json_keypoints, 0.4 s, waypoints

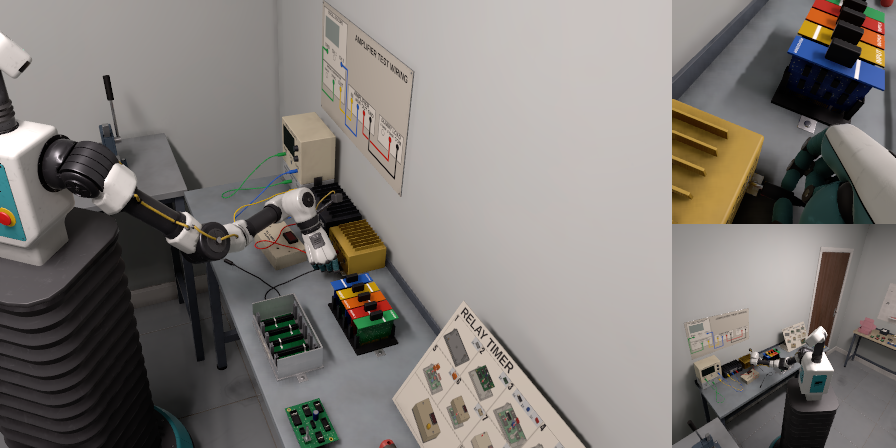R 400 -627 26, 33 -17 -93, -79 -59 -18, 0, tips 17 36 106, 18 58 107, 6 45 65, -10 42 58, -22 41 53. Base. Camera -991 -1008 1207, 79 21 -58, 28 -96 3
{"arm": {"points": [359.9, -607.1, 137.5, 408.1, -621.0, 28.0, 392.0, -633.1, 24.3], "thumb": [17.4, 36.0, 105.7], "index": [18.4, 58.3, 107.3], "middle": [6.4, 44.6, 65.3], "ring": [-9.8, 42.2, 58.4], "little": [-21.9, 41.0, 53.2]}, "base": [0.0, 0.0, 0.000]}

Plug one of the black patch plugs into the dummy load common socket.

{"arm": {"points": [358.6, -605.0, 137.6, 406.6, -619.0, 28.1, 390.8, -630.9, 24.5], "thumb": [18.4, 41.6, 103.6], "index": [19.5, 52.3, 104.3], "middle": [6.4, 44.6, 63.1], "ring": [-9.8, 43.2, 56.2], "little": [-21.4, 41.5, 51.7]}, "base": [0.1, 0.0, 0.000]}
